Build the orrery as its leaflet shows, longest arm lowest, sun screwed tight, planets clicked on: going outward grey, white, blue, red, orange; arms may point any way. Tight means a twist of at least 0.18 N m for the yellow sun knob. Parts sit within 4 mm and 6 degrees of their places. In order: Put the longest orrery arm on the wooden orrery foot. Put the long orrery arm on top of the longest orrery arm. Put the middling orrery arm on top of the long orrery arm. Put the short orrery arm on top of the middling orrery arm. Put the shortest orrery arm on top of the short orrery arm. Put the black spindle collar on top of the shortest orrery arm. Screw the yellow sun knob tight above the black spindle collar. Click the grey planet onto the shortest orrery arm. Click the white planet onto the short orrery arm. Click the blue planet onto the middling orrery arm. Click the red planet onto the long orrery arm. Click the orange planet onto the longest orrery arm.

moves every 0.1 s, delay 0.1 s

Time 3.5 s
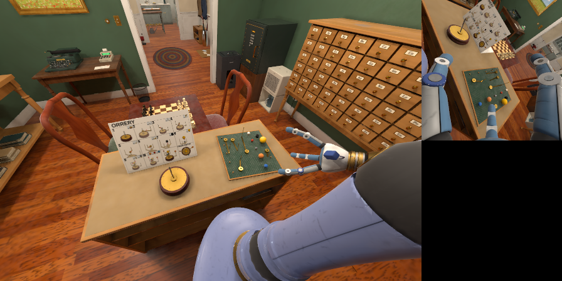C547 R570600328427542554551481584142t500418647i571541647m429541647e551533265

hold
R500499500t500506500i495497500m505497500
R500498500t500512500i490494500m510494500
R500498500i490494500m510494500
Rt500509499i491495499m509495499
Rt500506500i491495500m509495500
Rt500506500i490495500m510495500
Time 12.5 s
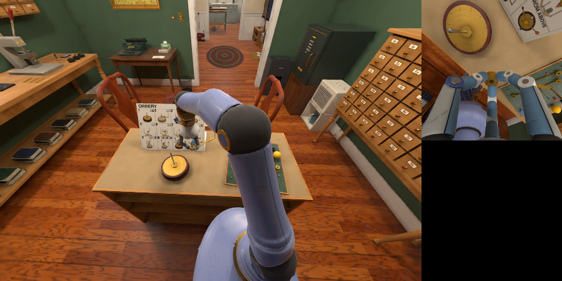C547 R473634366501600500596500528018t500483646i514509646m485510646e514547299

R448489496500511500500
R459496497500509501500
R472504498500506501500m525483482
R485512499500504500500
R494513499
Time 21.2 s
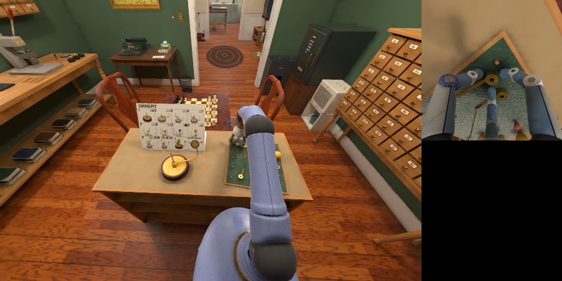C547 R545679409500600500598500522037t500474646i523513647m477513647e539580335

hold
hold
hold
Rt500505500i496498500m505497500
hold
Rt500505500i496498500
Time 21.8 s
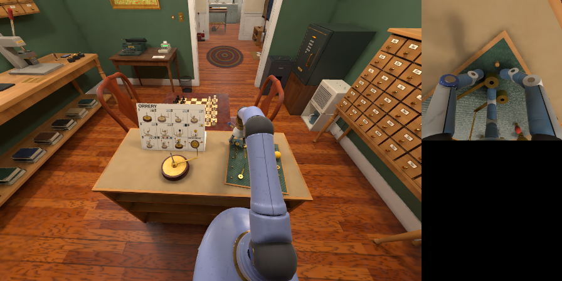C547 R545680409500600500598500522033t500476647i521512647m479512647e539581336

Rt500505500i496497500m505497500
Rt500505500i496497500m505497500
Rt500505500i496497500m505497500
Rt500499500i495498500m501500499
Rt500507496i490495495m511494494
Rt500515492i481489488m521488487
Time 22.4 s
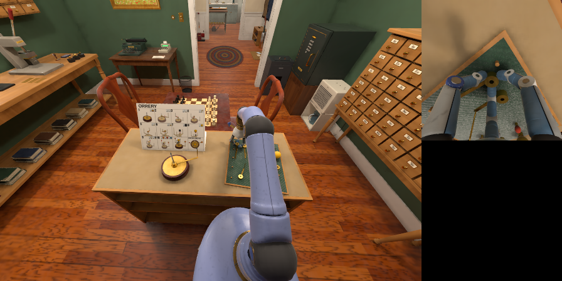C547 R545680409500600500598500522022t500481647i516509648m483510648e539581336

Rt500517492i481489488
R500494500t500515493i483490489m519489489
R500484500
R496469497m518488489
R490455491i484490490
R478452482t500517491i481489488m520487487e492464477
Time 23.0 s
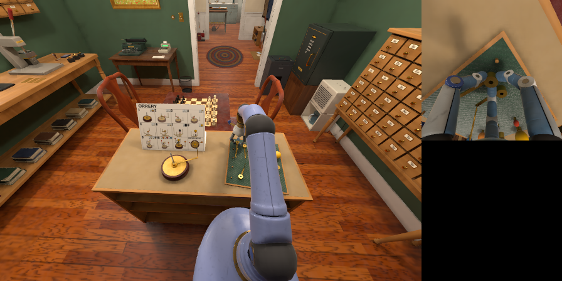C547 R544674408500600500598500522019t500482646i515508646m485509646e538577334

R464458472t500519490i479487486m523485485
R454468465t500521489i477486484m525484483
R449475461
R447479461499499500500
R445480462
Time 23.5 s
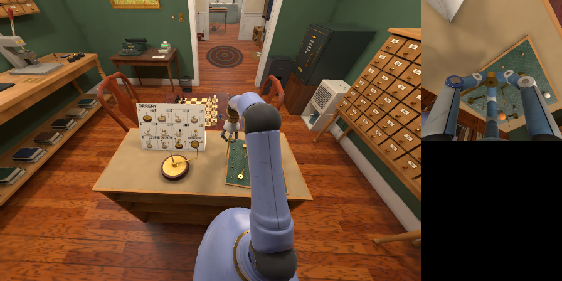C547 R526654394500600501598500522018t500482646i514508645m485509646e530558319

R443480466
R443480469
R441480472499499500500
R440480475
R439481479
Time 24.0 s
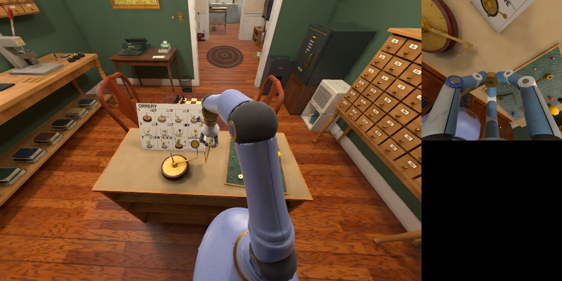C547 R499645379500600501597500522018t500482646i514508645m485509646e520549305

R438480482
R437480484499499500500i478485485m524483483
R437481486
R441484488
R450489491
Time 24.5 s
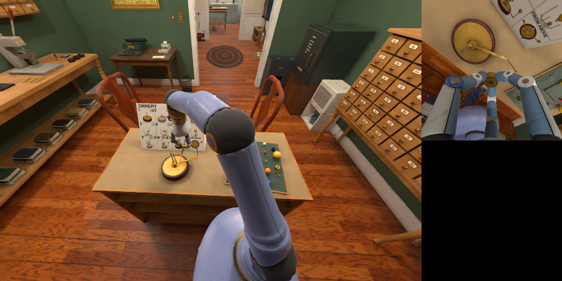C547 R467634368500600501597500524018t500482646i514508645m485509646e508551302

R465499493
R481511496
R492513498
R498507500
hold
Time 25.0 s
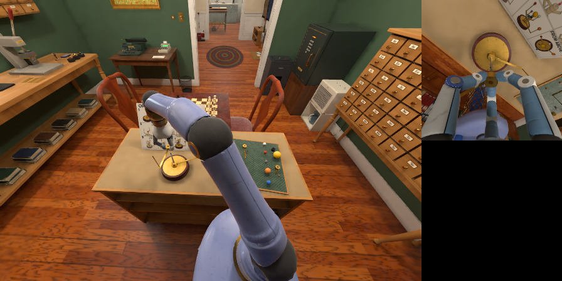C547 R447634364500600500597500524018t500482646i514508645m485508646e500557303

hold
R500499500
hold
hold
Rt500521488i479485485m523482483
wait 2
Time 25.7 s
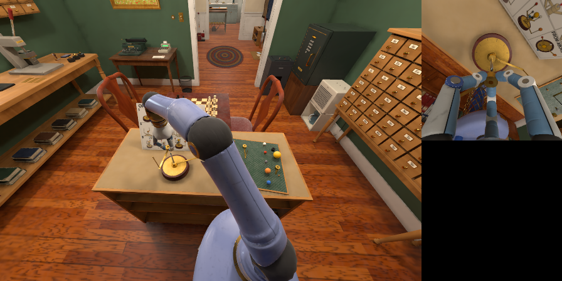C547 R447635364500600500597500524018t500482646i514508645m485508646e500557303

R501506500498500501500
R502514500496500501500
R502519500496500502500
R502518500497500502500
R502514499498500501500
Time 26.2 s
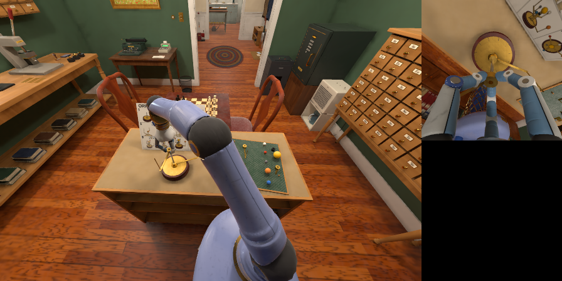C547 R447641364498600496597503524018t500482646i514508645m485508646e500558305

R501511500
R500510500
R500510500
R500515500
R500522500
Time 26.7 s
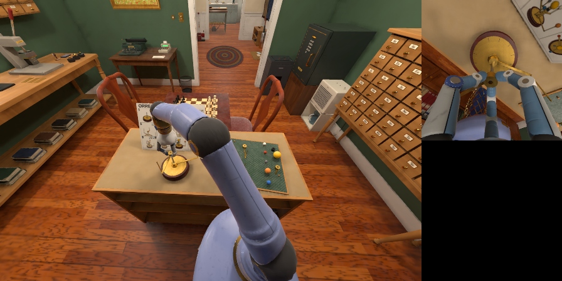C547 R448647364498600495597504524018t500482646i514508645m485508646e499560307

R501526500t500522488i480485486
R501527500
R501526500
R501526500
R500520500
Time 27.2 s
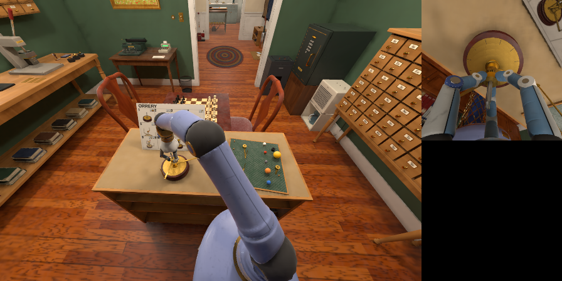C547 R448661364498600494597504524018t500482646i515507645m485508646e497564310

R501514500
R501507500
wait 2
R501500500t500512495i489492494m512490493
R500499500t500501500i499500500m501500500
Rt500499500i501500500m499500500
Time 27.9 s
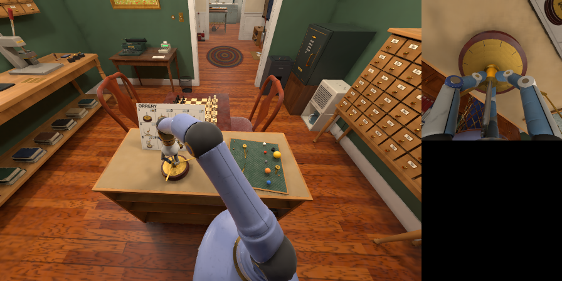C547 R448666364497600495597504524019t500482646i515507645m485508646e496566311

R500497500t500499500i501501500m499501500
R501490500t500498499i501501499m499501499
R501479500t500498499i502501499m498501499
R500463500t500494499i506504500m493504499
R500451501t500495500i506504501m494504500
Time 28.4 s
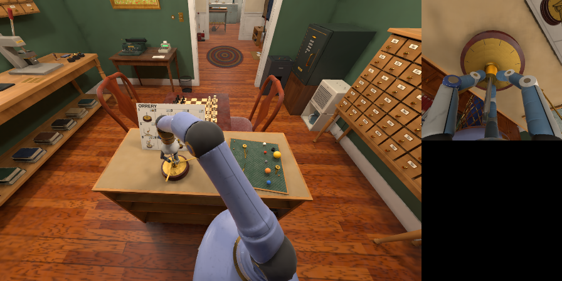C547 R448663364497600495597504524024t500478647i516509645m483509646e497565310

R504445502501499501500
R511449503503499503500
R521463506505499506500
R531480510508499509500
R543495514511498513500
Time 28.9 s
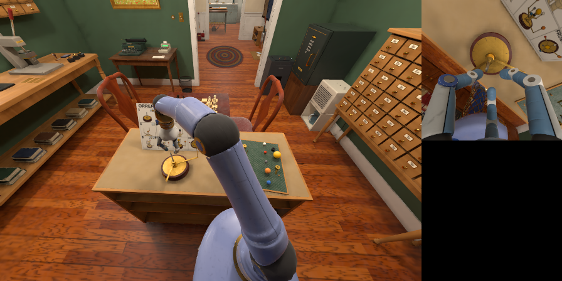C547 R452637366493600499596507525036t500473646i522512646m477513646e505554303

R552504517514497516500
R559508519516497518500
R560510519517497519500
R560510519518497518500e552491497
R560510520517498515500e553498503
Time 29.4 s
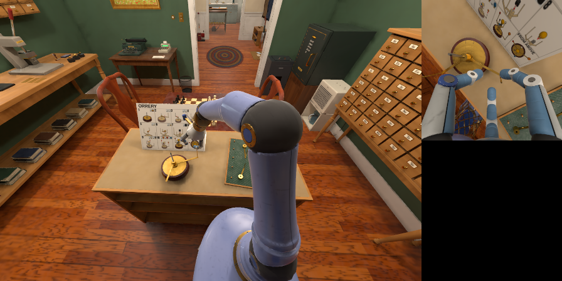C547 R478639376464591522590527534037t500473646i522513646m477513646e528542296

R556508519514499509500
R551508518511499504500
R548507518506498497500
R548507519500498491500
R550507521493497486500
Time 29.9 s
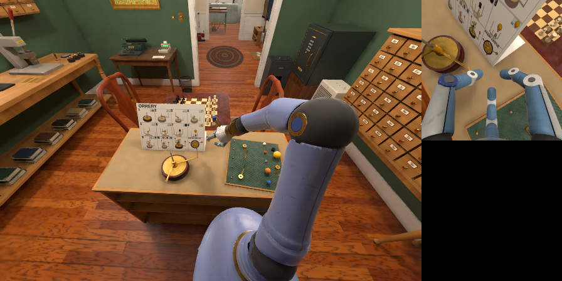C547 R506643386452578540585530544037t500473646i522513646m477513646e548542298

R555508523488497483500
R558508524486497480500
R558508524485496479500
R556508523485496480500
R552509522485497481500
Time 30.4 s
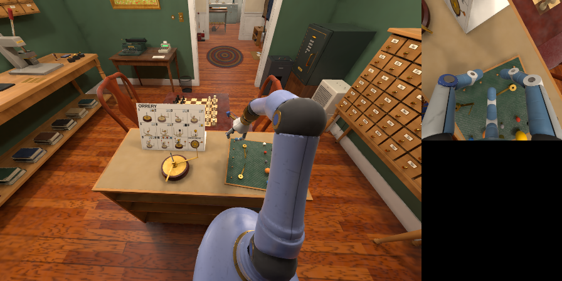C547 R535647397476595521588513545037t500473646i522513646m477513646e545551311

R543513518488498484500
R532520513491498488500
R520528508494499492500
R510534504497499495500
R504531502
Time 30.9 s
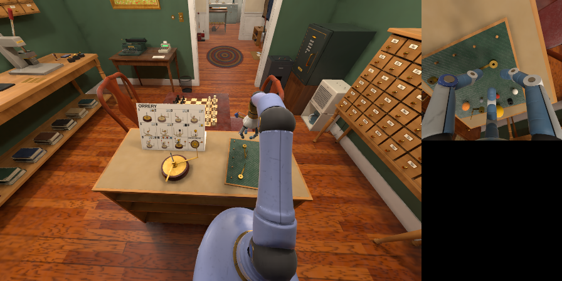C547 R556656404498600500588502548037t500473646i522513646m477513646e545567327

R501524500
R500513500
hold
hold
hold
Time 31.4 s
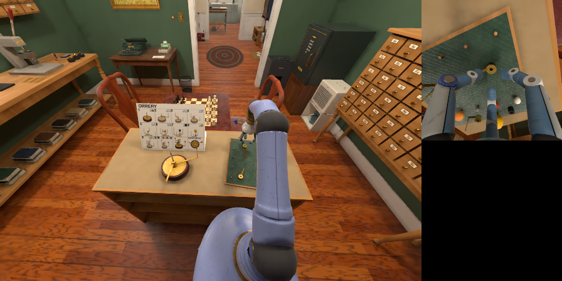C547 R557667405500600500587500548037t500473646i522513646m477513646e545572330

hold
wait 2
R500508500
R500517499
R499523499500501501500
R499524500
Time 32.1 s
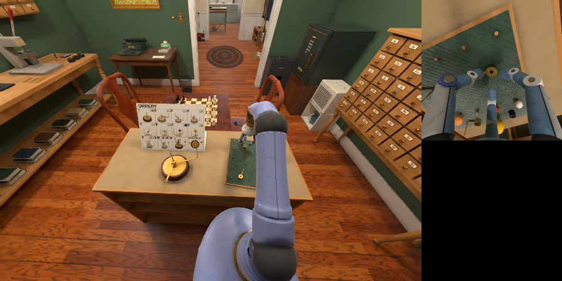C547 R557671404500600500588500548037t500473646i522513646m477513646e545573331

R500521500
R500516500
R500508500
hold
hold
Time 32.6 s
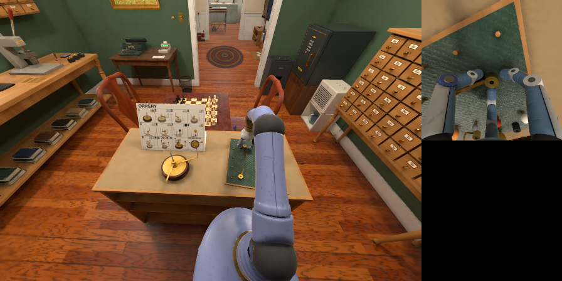C547 R557680404499600500588501548037t500473646i522513646m477513646e545578334

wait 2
Rt500502500i498499500m501499500
Rt500504500i497498500m503498500
Ri496498500
Rt500504500m503498500
Rt500504500i496498500m503498500
Rt500504500m503498500
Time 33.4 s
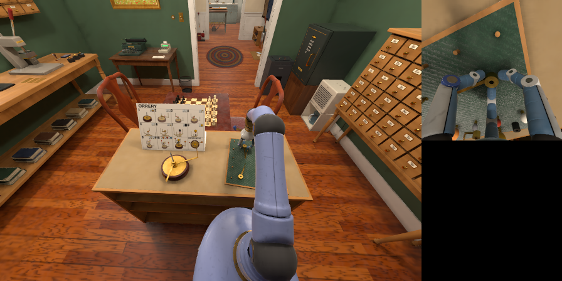C547 R557680404499600500588501548028t500478646i519511646m480511646e545577334

Rt500504500i496498500m503498500
Rt500504500i496498500m504498500
Rt500502500m501500500
Rt500506497i491495496m509495496
Rt500514493i482490489m518490489
Rt500520489i475486482m526485483
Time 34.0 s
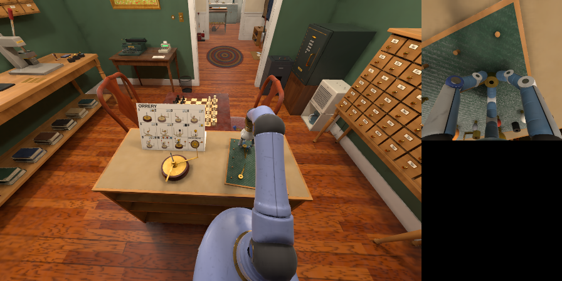C547 R557680404499600500588501548020t500482646i515509647m483510646e545577334

R500498499
R500489499i477487484
R499478500
R494463498500498500500
R486454495500495500500
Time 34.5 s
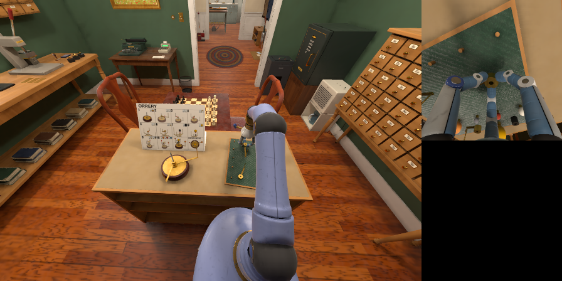C547 R556674404499600500588501548018t500484645i514507645m483509646e545575332

R471457489500490500500
R457466484499486500500
R446474480499483500500
R441479478499481500500
R439481477499481500500
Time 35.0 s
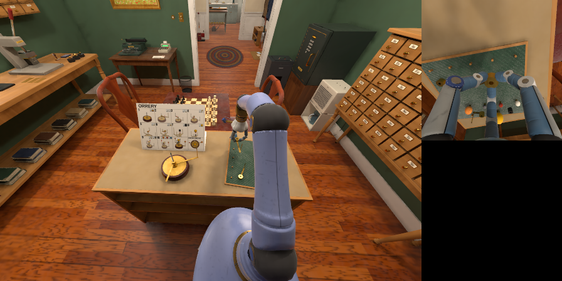C547 R537655397500600500575500566018t500484645i514507645m483509646e538561323

R439481477499481500500i477489485
R438481477500481500500
R439481478500481500500
R439481478499480500500
R440481478499480500500
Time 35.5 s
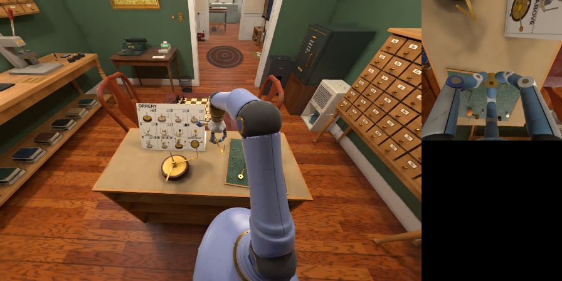C547 R504645385500600500548500588018t500484645i513508645m483509646e527553313

R440481478499481501500
R439482478500481501500
R439482478500481501500
R439481478500481500500
R442482479500481500500
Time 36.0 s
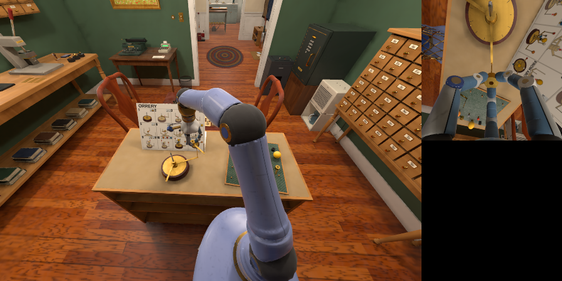C547 R472635374500600500514500599018t500484645i513508645m483509646e517551307

R446484480499482500500
R455489483499486501500
R466496488500490501500
R480507493500494501500
R490514496500496500500
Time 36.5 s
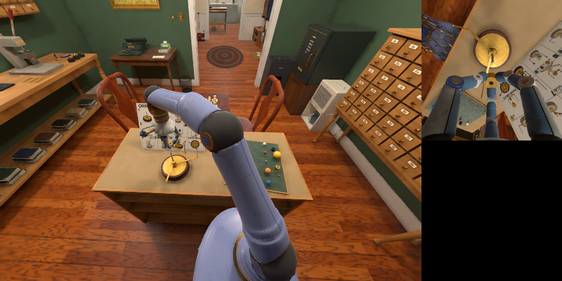C547 R448630365500600500488500599018t500484645i513508645m483509646e506556307

R497512499
hold
hold
hold
hold
hold
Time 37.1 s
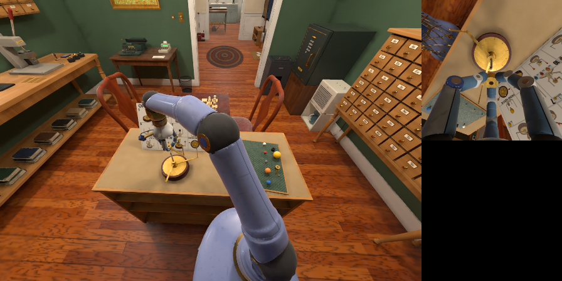C547 R447634365500600500486500599018t500484645i513508645m483509646e504557308

Ri478489486m525486483
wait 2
R500507499499500499500
R499516498499500497500
R499520498499500497500
R499519498499500497500
R500515499
